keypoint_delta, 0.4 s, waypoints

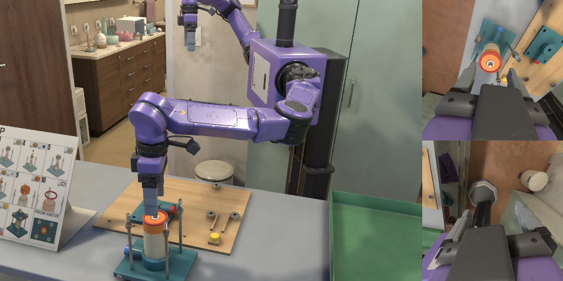R -79 277 1537, 0 100 0, -18 0 98, 94. L -117 484 737, 0 100 0, 4 0 100, 68. Base. Camera 676, 1 41 91, 100 -3 0

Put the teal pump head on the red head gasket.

R500500501 L485481592501501499501501499 B500500500
